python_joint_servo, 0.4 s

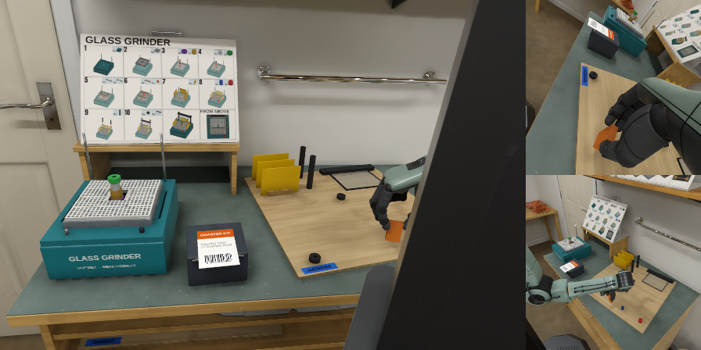R joints 0 3 95 37 -104 -96, 433 116 87, 0 -1 -100, -24 97 -1, 26, tips 20 33 148, 30 78 150, 8 79 150, -13 50 71. Torso joints 797. Base. Camera -291 122 509, 81 38 -44, 44 -90 5
arm.servo_j([-0.007, 0.049, 1.662, 0.642, -1.821, -1.674])
arm.gripper.move(0.026)
arm.move_thumb(0.020, 0.033, 0.148)
arm.move_index(0.030, 0.078, 0.150)
arm.move_middle(0.008, 0.079, 0.150)
arm.move_ring(-0.013, 0.050, 0.071)
torso.move(0.797)
base.move(0.000, 0.000, 0.000)

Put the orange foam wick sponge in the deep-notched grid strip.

arm.servo_j([-0.149, 0.084, 1.837, 0.683, -1.927, -1.453])
arm.gripper.move(0.011)
arm.move_thumb(0.020, 0.041, 0.147)
arm.move_index(0.030, 0.075, 0.149)
arm.move_middle(0.008, 0.076, 0.149)
arm.move_ring(-0.013, 0.050, 0.068)
